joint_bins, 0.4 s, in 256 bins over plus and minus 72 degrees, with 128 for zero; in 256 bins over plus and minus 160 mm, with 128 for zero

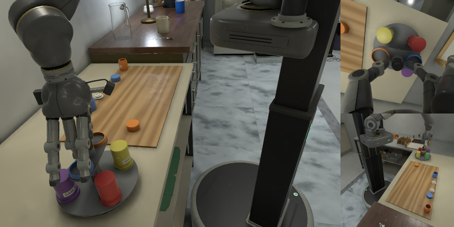R joints -48 54 32 88 -50 56 -53, 272 580 162, 0 0 -100, -65 76 0, 44, tips 0 -34 176, 30 124 157, 0 33 178, -30 124 157. Torso joints 910. Base. Camera -182 800 533, 52 -64 -56, -81 -58 -8

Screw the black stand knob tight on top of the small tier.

134 132 139 127 115 134 67 43 128 133 127 128 126 130 128 120 126 128 126 130 128 128 128 128
